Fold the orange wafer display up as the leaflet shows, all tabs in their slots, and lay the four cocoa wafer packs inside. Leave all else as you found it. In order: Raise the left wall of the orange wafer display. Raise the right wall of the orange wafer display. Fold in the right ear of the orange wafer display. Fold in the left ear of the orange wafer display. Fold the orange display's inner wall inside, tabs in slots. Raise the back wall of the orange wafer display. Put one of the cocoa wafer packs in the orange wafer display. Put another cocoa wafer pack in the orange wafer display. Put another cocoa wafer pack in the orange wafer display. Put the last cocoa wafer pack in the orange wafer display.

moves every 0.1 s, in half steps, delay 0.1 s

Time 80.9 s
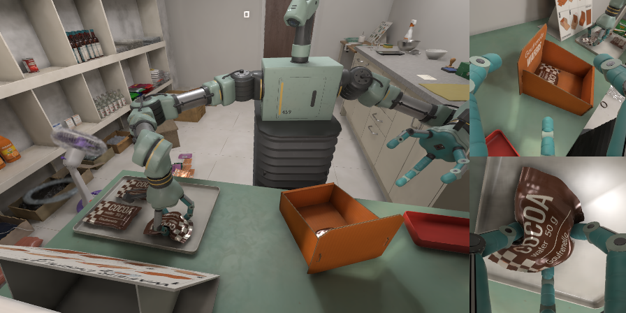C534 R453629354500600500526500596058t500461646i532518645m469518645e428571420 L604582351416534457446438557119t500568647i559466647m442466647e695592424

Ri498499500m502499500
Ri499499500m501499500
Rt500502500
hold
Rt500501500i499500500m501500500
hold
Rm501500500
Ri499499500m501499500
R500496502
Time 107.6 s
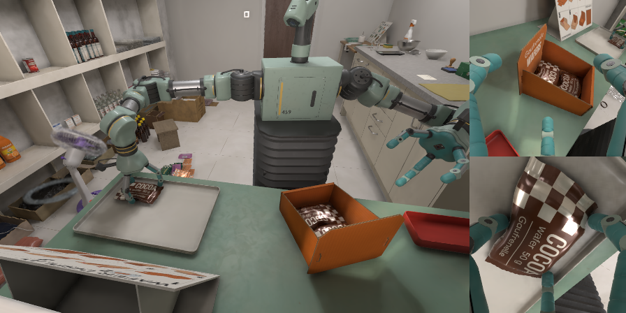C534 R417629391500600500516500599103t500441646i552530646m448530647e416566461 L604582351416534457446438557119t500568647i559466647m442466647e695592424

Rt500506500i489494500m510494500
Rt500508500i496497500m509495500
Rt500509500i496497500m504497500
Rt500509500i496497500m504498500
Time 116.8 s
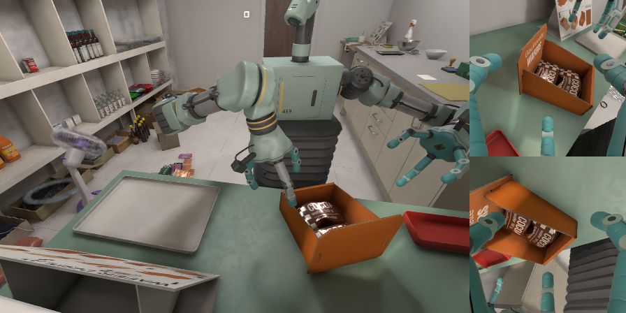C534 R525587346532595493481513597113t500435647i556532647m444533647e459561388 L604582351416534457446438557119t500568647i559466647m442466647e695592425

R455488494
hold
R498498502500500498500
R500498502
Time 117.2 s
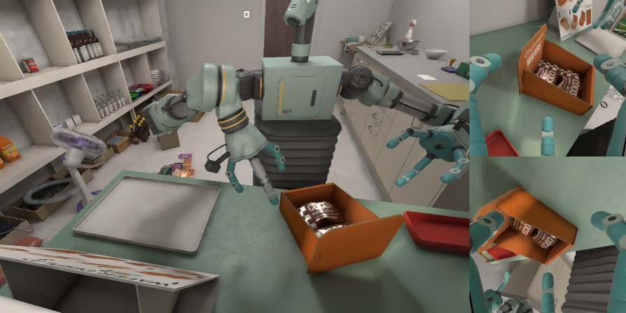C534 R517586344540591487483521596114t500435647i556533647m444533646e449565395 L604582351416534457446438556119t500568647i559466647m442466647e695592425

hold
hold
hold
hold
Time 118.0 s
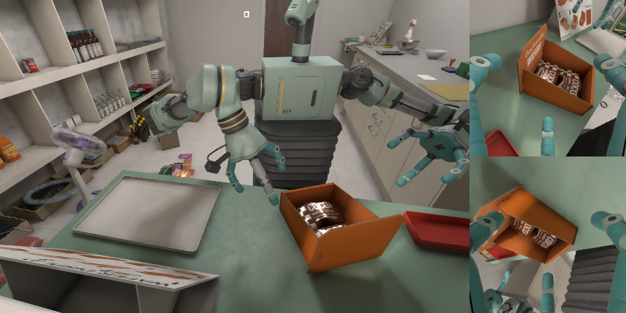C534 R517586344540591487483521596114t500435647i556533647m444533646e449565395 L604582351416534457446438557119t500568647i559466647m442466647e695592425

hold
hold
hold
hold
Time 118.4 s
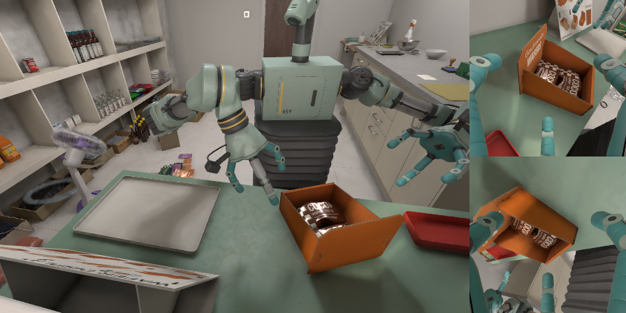C534 R517586344540591487483521596114t500435647i556533647m444533646e449565395 L604582351416534457446438557119t500568647i559466647m442466647e695592425

done
